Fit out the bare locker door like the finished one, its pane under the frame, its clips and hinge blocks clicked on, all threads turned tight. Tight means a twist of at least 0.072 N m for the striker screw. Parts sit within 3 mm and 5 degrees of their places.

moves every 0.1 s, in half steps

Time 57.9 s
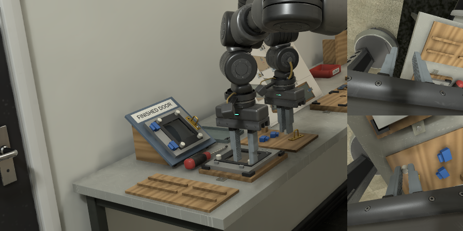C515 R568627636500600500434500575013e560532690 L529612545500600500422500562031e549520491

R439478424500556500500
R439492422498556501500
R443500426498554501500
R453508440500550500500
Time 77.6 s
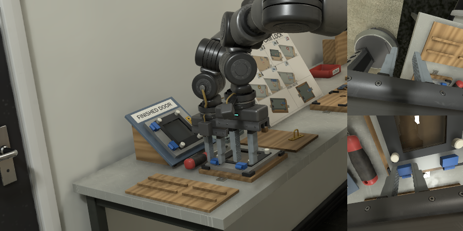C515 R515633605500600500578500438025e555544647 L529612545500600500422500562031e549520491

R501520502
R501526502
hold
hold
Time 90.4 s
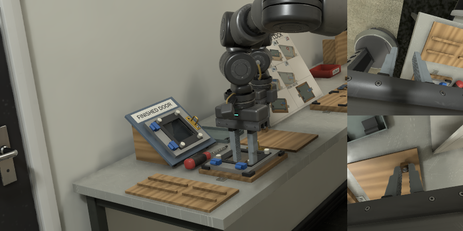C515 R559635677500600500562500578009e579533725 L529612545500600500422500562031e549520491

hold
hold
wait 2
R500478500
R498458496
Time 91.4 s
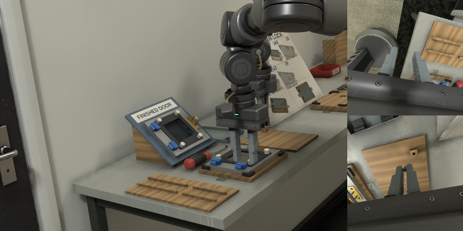C515 R558625668500600500562500578008e575526718 L529612545500600500422500562031e549520491

R480488402e448484413
R481494404
R481496404
R483500403
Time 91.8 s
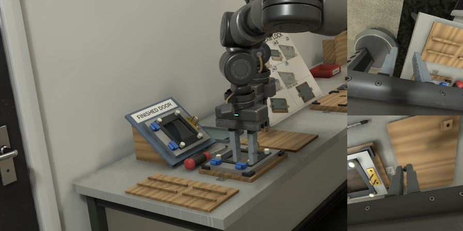C515 R553623647500600500562499578008e565525699 L529612545500600500422500562031e549520491

R481504404
R483508407
R486512421e479508429
R489514444e486508445
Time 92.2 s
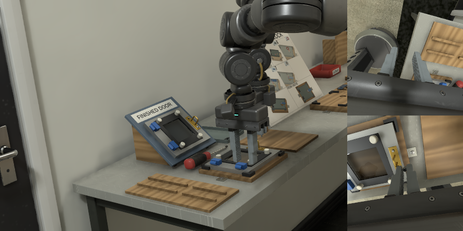C515 R550625628500600500562499578008e559527681 L529612544500600500422500562031e549520491

R494508470
hold
R501500502
hold
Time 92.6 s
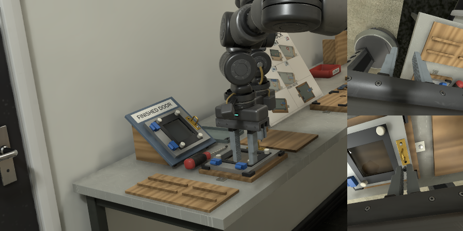C515 R549626624500600500562500578008e558528677 L529612545500600500422500562031e549520491

hold
hold
R500512500
R501522502
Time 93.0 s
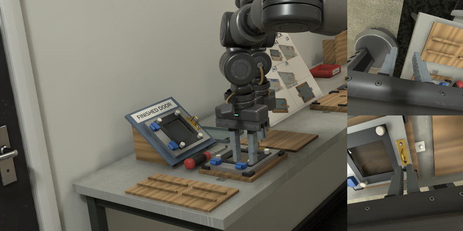C515 R549627624500600500562500578008e557528677 L529612545500600500422500562031e549520491

R501524502
R500518500
R500512500
R500508500
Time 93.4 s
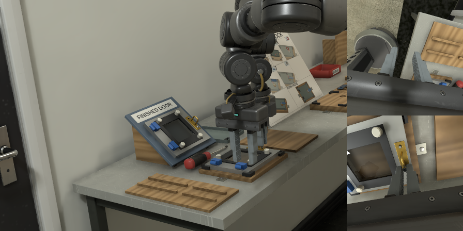C515 R549631624500600500562500578008e557532677 L529612545500600500422500562031e549520491

R500508500
R500508500
R500506500
R500506500
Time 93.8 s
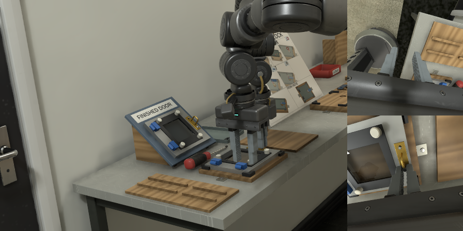C515 R549633624500600500562500578008e556533677 L529612545500600500422500562031e549520491

hold
R500500500
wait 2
R500500500500500500510
R500500500500500500509
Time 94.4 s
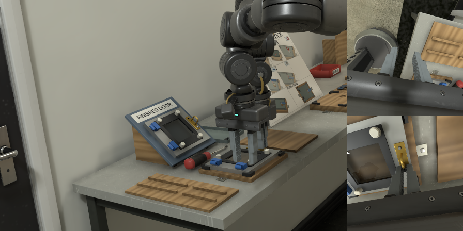C515 R549633624500600500562500578008e556533677 L529612545500600500422500562031e549520491

hold
R500498500
hold
hold
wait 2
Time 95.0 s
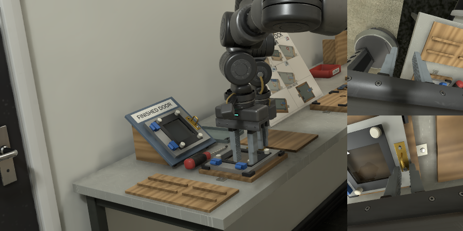C515 R549633624500600500562500578017e556533677 L529612545500600500422500562031e549520491

R498476501500494500500
R494454500500484500500
R476454504500462500500
R456470508500442500521
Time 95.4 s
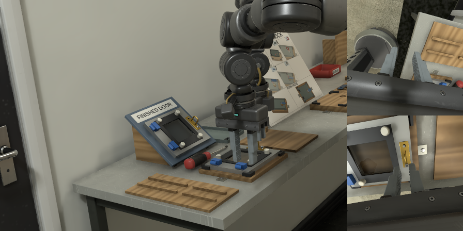C515 R547626624500600500551500586017e558528677 L529612545500600500422500562031e549520491

R438484513500430500500e507474495
R429492513500428500500e504480483
R425496512501428502500e501488482
R425498512499428503500e499494477
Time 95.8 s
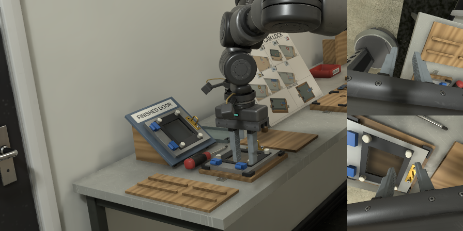C515 R533624627500600500502500600038e558524674 L529612545500600500422500562031e549520491

R426502514500428500500e498496470
R426506514500428500500
R429512513501428502500
R433516511499428503500e489532474
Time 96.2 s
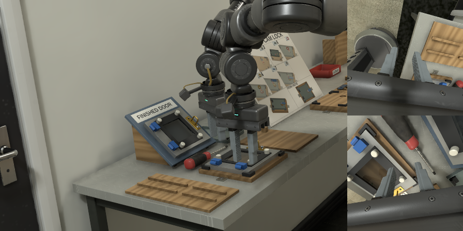C515 R517625630500600500451500587038e558524667 L529612545500600500422500562031e549520491

R449522508500436500500e489544483
R468526507500448500500e490540487
R486518502501470502500e495522493
hold
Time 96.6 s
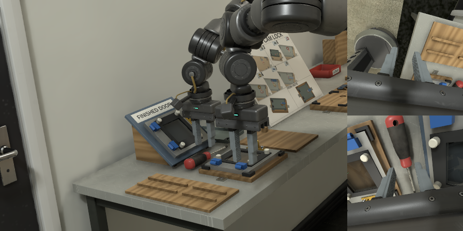C515 R509629631500600500423500564038e556532664 L529612545500600500422500562031e549520491

R500500500
hold
R500504500
R500520500500498500500
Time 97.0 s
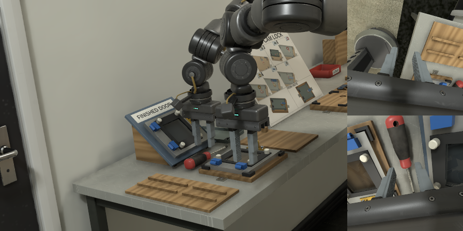C515 R509630631500600500423500564038e555532664 L529612545500600500422500562031e549520491

R498534501e494534502
R498538501500498500500e494540500
R498536501
R500528500
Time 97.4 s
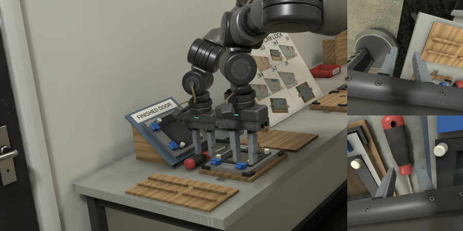C515 R509637631500600500422500562038e554539664 L529612545500600500422500562031e549520491

R500518500
R502510499
R502506499
hold
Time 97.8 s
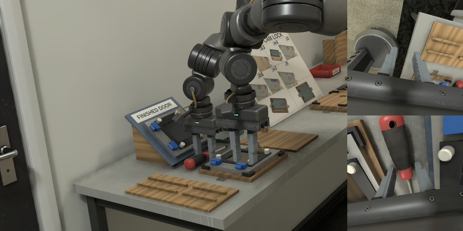C515 R509640631500600500422500562038e554541663 L529612545500600500422500562031e549520491

hold
R500498500500500500462
hold
hold
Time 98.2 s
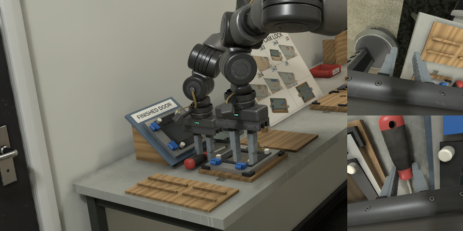C515 R509640631500600500422500562027e554541663 L529612545500600500422500562031e549520491

hold
hold
hold
R501472502 L494482531504514498517
R500444500498500501500 L486462565508530494500
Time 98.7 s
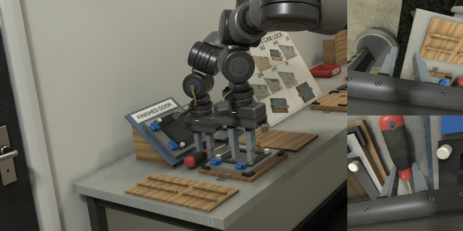C515 R509636631499600500422499562026e554540664 L528610549501600502426499567038e549520493

R500422500491500504500 L484448589515546494500
R503416497481498510500 L484444600521556493500
R507414491466494523500 L484444600524564494500e491474550
R514416481450492532500 L483444598527570497500e493474551
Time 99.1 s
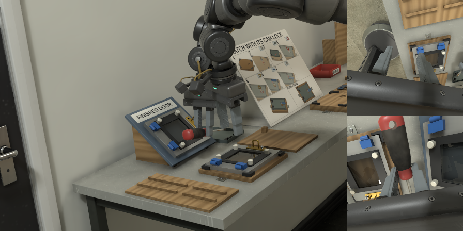C515 R509619629488598482420501560026e558528679 L524598569509599515460490591048e546515504

R521426478444492537500 L484446596530570500500
R525434476440492538500 L483446594531568502500
R532442473441492540500 L482448592532566504500
R538446473445494539500 L481446595535566507500
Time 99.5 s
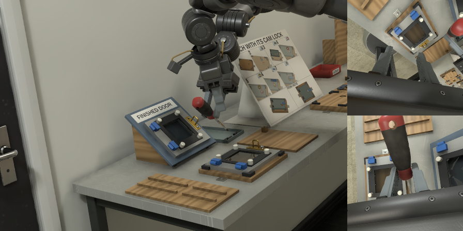C515 R515605624465575444416502555026e569533711 L520587589519594530509468594048e544511514

R542452476451496534500 L482444597534562509500
R542460480462496527500 L482442597533554510500
R528476488478498516500e526530535 L484450585525542509500
R509492496 L486462565518528507500
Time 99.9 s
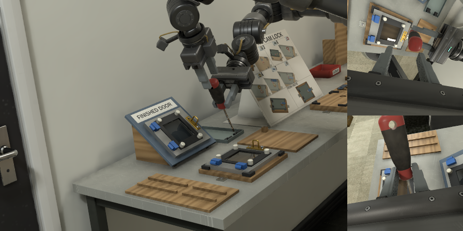C515 R522598621456554429415500553026e578544725 L517575608526588540543452577048e543509528

R500498496498500501500 L492480534
L497494508
hold
hold
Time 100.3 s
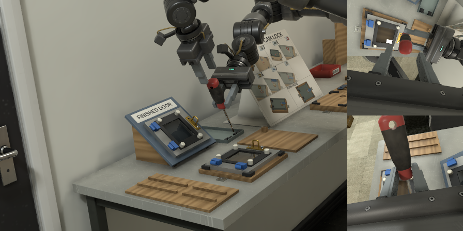C515 R522598620456554429415500553026e578544726 L516574611526587542546450574048e543508532

R501500502 L507518510504510505500
L511536521508520508500
L514546522507518506500
L513546521503510503500
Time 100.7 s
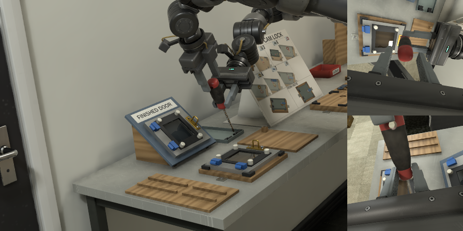C515 R522598621456554429415500553026e578544726 L518581615528586542555450567048e542512533

L516542522
L516542522
L515540520
L511536517
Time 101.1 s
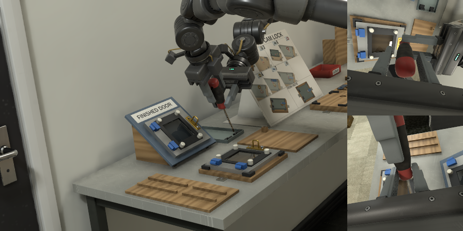C515 R522598621456554429415500553026e578544726 L521590619528586542556450566048e539517535

R500500500 L507520510e498506505
L503508503
hold
L502498499500500500460
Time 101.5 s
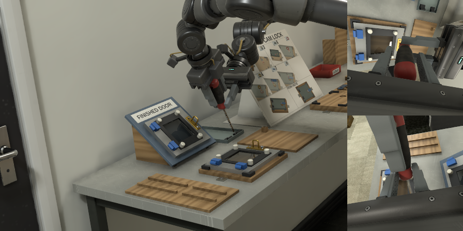C515 R522598620456554429415500553026e578544726 L522592620528586542556450566048e539518536

L500500500500500500460
L500500500500500500460
L500500500500500500460
L500498500500500500469
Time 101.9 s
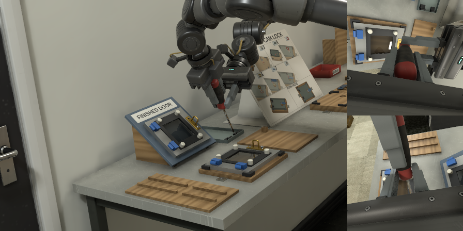C515 R522598621456554429415500553026e578544726 L522592620528586542556450566030e539518536

hold
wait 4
R502500499501500502512
hold
hold
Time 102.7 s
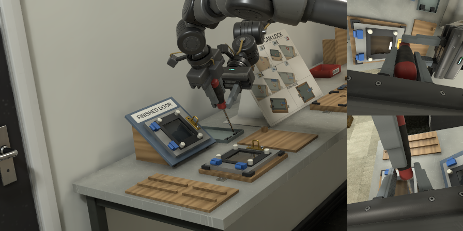C515 R522598620455554429415500553038e578544726 L522592620528586542556450566030e539518536

hold
R507490512
R520474533
R529466557 L504494500494488496500
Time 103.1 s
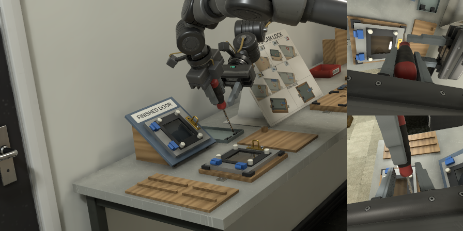C515 R524596623455554429415500553038e580542729 L521592620528586542556450566030e539518536

R533472577 L510486504485466489500
R527482590 L517482508475444482500
R521492600e581494557 L525482507468424475500
R516498595e577496550 L530484505462410473500
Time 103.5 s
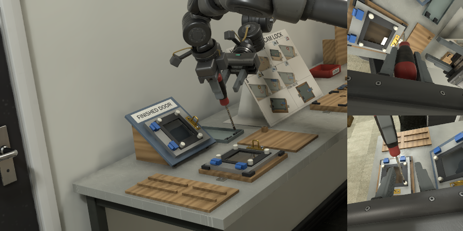C515 R530592642455554429415500553038e596541742 L525589621524590538520458588030e540517538

R514500579e563504536 L531486502462404473500
R508500551 L533490501464402476500
R503500523 L536496502465402478500
L538500501468400481500e506496530
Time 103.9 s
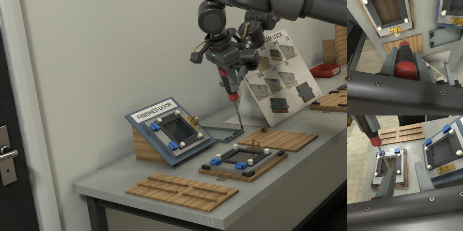C515 R532592654455554429415500553038e606541747 L532587622517595527449485585030e540516543

L536500502470398485500e512480529
L538500501470398486500e518468533
L538502503474398489500e522464536
L536508504475396493500e520474537
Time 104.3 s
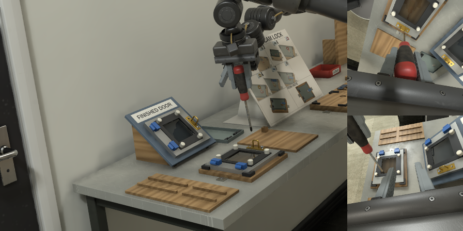C515 R531592654455554429415500553038e606541747 L540587622510598516404505529030e543511550

L535510505476394495500e522474543
L532514504480396498500e521482543
L530516505481398501500e521482545
L526516506484412503500e518492542
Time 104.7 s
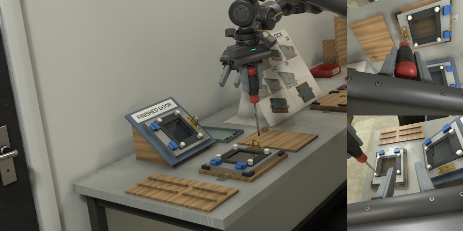C515 R531592654455554429415500553038e606541747 L546590623503600505411505454030e548507559

L518514507488432503500e510502535
L510514504494456502500
L503506501498480501500
L499500498500494500500
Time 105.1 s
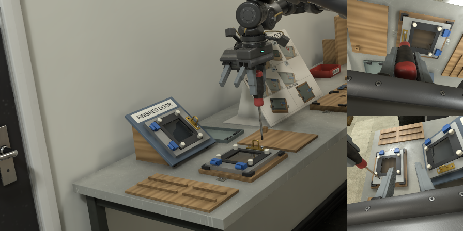C515 R531592654455554429415500553038e606541747 L549593624500600500432500426030e549508564

hold
hold
L503506501499514503500
L503514501498526505500
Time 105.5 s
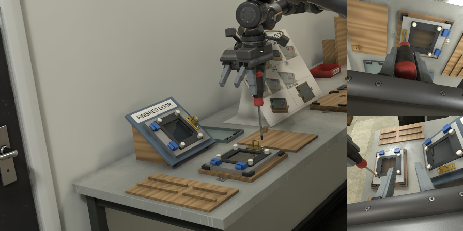C515 R531592654455554429415500553038e606541747 L549593624500600500430500428030e549507564

L500518500497520503500
L500518500
L500514500
L502510499
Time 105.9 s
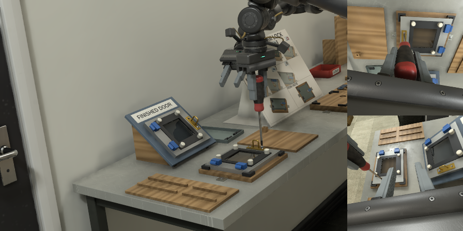C515 R531592654455554429415500553038e606541747 L549597625498600499424498435030e549509566

L502508499
L500508500500508500500
L500506500500546500500
L500508500500588500500e508484499
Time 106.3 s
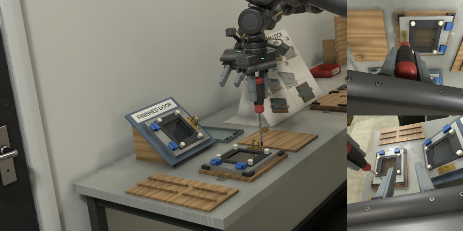C515 R532592654455554429415500553038e606541747 L549598625498600499412498453030e550508566

L500508500500610500500e512478497
L500506500500614500500e510480498
L500506500500616500500
L500508500500616500500
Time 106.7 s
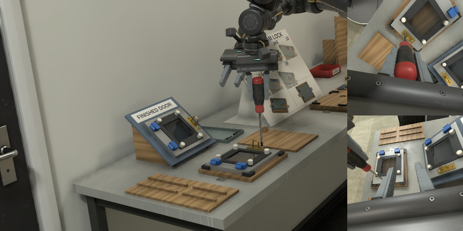C515 R532592654455554429415500553038e606541747 L549598625498600501403498523030e551505566

L500506500500616500500e513482501
L500506500500616500500
L500506500500616500500
L500506500501616502500e516480506
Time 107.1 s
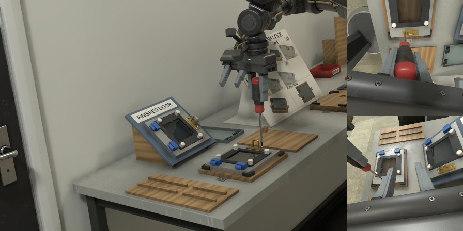C515 R532592654455554429415500553038e606542747 L549598624499600502452498588030e554501566

L500506500500614500500
L498506501500614500500
L500506500502614499500e517484510
L500506500502616499500
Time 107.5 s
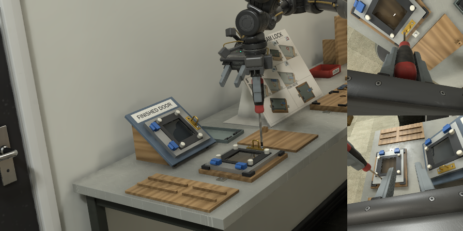C515 R531592654455554429415500553038e606541747 L549598624501600502532498595030e558496568

L500506500503616501500
L501506502500616500500e506498508
L501506502500616500500e498506505
L500506500502616499500
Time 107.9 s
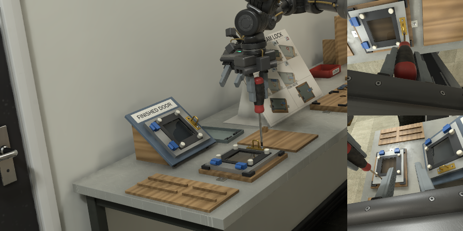C515 R532592654455554429415500553038e606541747 L549598624502600500592498539030e560495570

L499506498501614497500e496506502
L500506500502616499500e495508504
L500506500500614500500e496506506
L500506500499608498500
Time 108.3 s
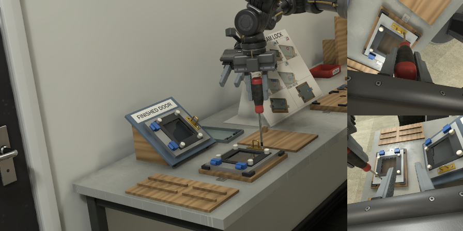C515 R531592654455554429415500553038e606541747 L549598624501600499591498458030e560495571

L500506500499568498500e499504503
L500506500500528500500
hold
hold
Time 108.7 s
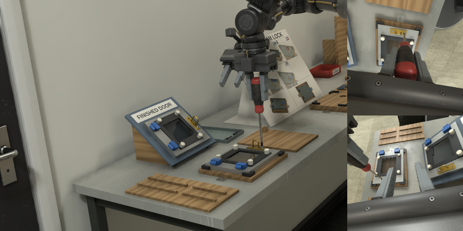C515 R531592654455554429415500553038e606541747 L549598624501600498574498433030e561495571

L500498500500492500500
L500490500500478500500
L500490500499442498500
L500494500500404500500
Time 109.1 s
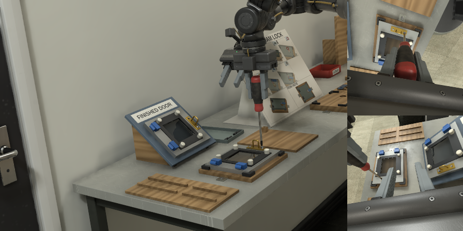C515 R531592654455554429415500553038e606541747 L549597625502600498586497449030e560495570

L500500500500388500500
L500500500500386500500
L500500500500384500500
L500498500500384500500e480518484
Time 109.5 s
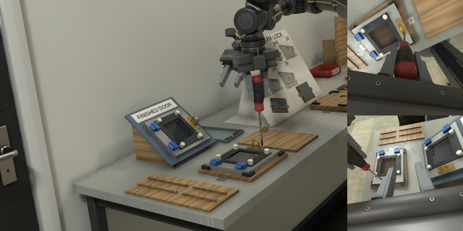C515 R531592654455554429415500553038e606541747 L549597625503600500596497529030e554501567

L500498500500382500500
L499500498500382500500
L499500498500384500500
L499500498500384500500e486518493
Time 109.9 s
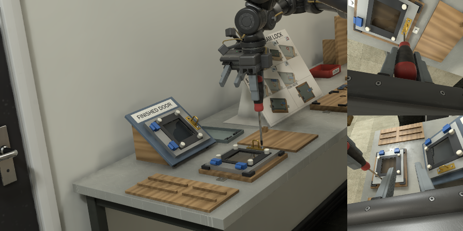C515 R531592654455554429415500553038e606541747 L549597625502600502539497592030e550505564

L502500499500384500500
L502500499498384501500
L502500499500384500500
L500500500500384500500e501502502
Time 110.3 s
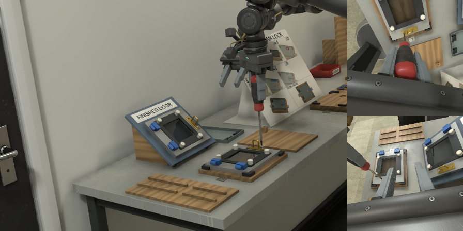C515 R531592654455554429415500553038e606541747 L549597625499600503457497590030e547510563

L499500498500384500500e506494504
L502498499500384500500e507492506
L504498498500384500500e505496507
L502500499500384500500e506494508
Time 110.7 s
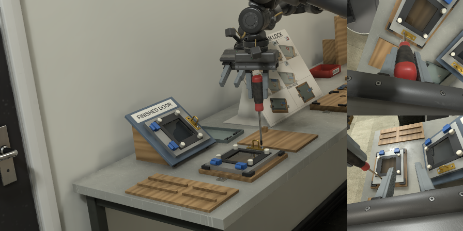C515 R531592654455554429415500553038e606541747 L549597624497600501404497527030e549509564

L500500500500384500500e506494508
L500498500500384500500
L500498500500384500500e502502506
L500502500502390499500e502500506
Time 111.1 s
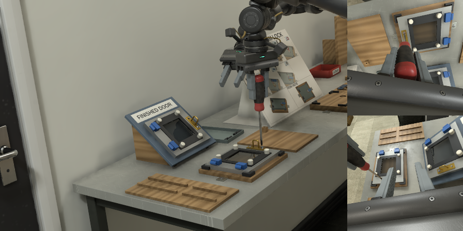C515 R531592654455554429415500553038e606541747 L549597625497600499416497445030e549509566

L502506499500430500500
L502512499500482500500
L500510500500544500500
L499504498500590500500e507484497
